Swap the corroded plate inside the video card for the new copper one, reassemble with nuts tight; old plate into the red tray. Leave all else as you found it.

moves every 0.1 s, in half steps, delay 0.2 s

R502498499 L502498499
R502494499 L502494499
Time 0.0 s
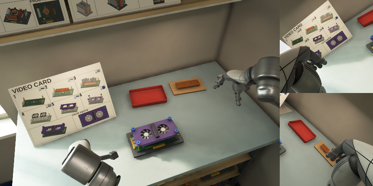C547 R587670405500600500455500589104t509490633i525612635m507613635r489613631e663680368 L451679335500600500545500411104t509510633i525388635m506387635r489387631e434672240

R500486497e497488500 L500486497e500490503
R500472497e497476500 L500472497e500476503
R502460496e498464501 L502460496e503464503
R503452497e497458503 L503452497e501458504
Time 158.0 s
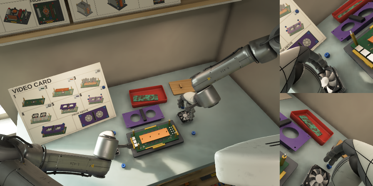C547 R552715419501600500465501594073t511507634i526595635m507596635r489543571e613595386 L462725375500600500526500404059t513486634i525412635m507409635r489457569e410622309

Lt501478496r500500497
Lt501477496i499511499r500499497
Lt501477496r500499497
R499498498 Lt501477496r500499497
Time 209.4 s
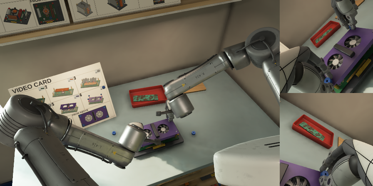C547 R530710406500600499509501600007t517539633i525562635m506563635r489545563e594603389 L493710374499600499491499400008t517461634i525437635m507437635r489455561e425606324

R502500499499618498500t499505499i499497499m500497499r500501499 L502498499500618497500t500489496
R502500499499618498500t499504499 L502498499500620497500t500489496
R502500499500616500500t500508498i499495499m500496499 L503498500499618498500t500488496i499503499e544508552
R502498499500618500500t500509497i499495498m500495498 L504498499497618500500t500488496i499504499m500504498e543536556
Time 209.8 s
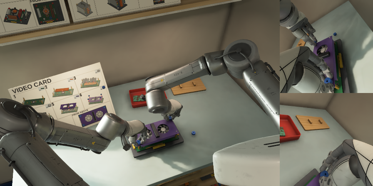C547 R530710407500600500584500555009t517538633i526563635m506563635r489546560e581614388 L492710374499600500417499445009t517461634i525436635m507436635r489453560e422602320

R502500499500618500500t500504499i500498499m500498499 L503498500497618500500t500495499i500502500m500502500
R502500499500614500500t500499500i500501500m500500499 L503498500497614500500t500501500i501500500m500499500e564542566
R503498497500576500500m500501500 L504498499497578503500i500500499e545538546
R503498497498530501500t500498500i499501500m500501500 L503498497497530503500t500501500i499499500m500499500
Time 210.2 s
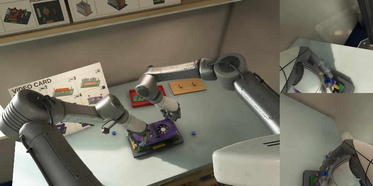C547 R530710407501600500595500469009t517539634i526563635m507564635r489546560e577627388 L492710374501600501405500531009t517461634i525436635m507436635r489453560e431606331

Rt500499500m500501500 L499498496498506501500t500501500i499499500
R500498497501496502500t500498500i500503500m500502500 L499498496500498500500t500502500i500498500m500497500
R500498497501460502500t499495500i500506500m500505500r500499502 L500498497500460500500t499504500i500496500m500495500
R500498497500412500500i500506500m500505500r500499505 L500498497500412500500i500497500m500495500
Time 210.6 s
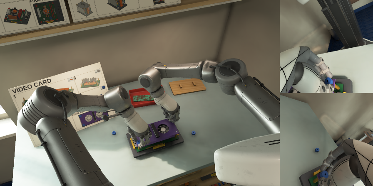C547 R530710407500600499579499438013t516536634i525565636m507565635r489546560e579631388 L492710374500600500421500562013t516463634i525434635m507435635r489453560e436610336

R498496494500388500500i500503500r500497507 L499496493500388500500m500497500r500502503
R499494493502382499500r500498507 L499496493500382500500t500502500i500499500r500503507
R503496495502382499500r500499505e509438498 L502498496502382499500r500503507
R506498498500384500500r500500503 L506496498502382499500t500502500r500501506
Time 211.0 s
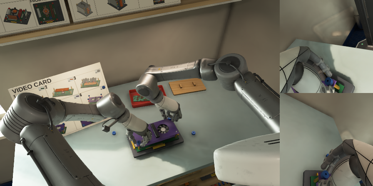C547 R530710407500600499599500489023t515531634i525571635m507570635r489544565e577624388 L492710374499600499401500512021t516467634i525431635m507430635r489453561e427607327

R504496499500384500500r500500502 L506496498503382500500i501499500r500500504e498474488
R504496499500384500500 L506498498503382500500r500500503
R505498496500384500500 L503500497503382500500e500538513
R505498496501382502500 L502500496501380502500e508560529
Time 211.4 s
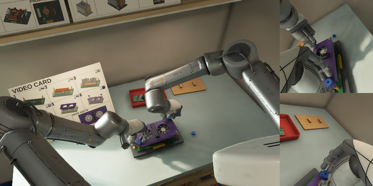C547 R530710407500600500570500571023t515531634i525571635m507571635r489543571e582611388 L493710374501600499429500430023t515469634i525430635m507430635r489456569e422601320

R503496497500382503500 L499500493500380503500
R504498499498384501500i500499500m500499500e586472498 L505500496501382504500e567532577
R507500499500386503500t500503500i500495500m500496500 L506502498499384506500t501496500i500503500m500504500e587522582
R507500499498390504500t501504500m500495500 L504500499499388506500
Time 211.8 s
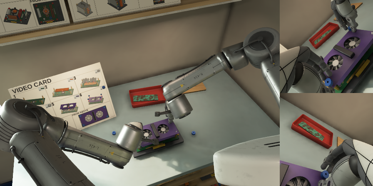C547 R530710406501600500488500599023t515531634i525571635m507571635r489543571e598602388 L493710374502600499511499401024t515469634i526430635m507430635r489456571e425609326

R504498499500422503500i500495500m500495500 L505498496499422506500i500504500m500504500e562516548
R500494500500468503500t500503501i500497500m500501500 L502498496500468503500t500497500i500504500m500504500
R499496498t500503501i500499500m500502500 L499498496t500497500i500504500m500499500
Rt500502499i499497499m500497499 L499500496500500503500t500498499i499500500m500502499
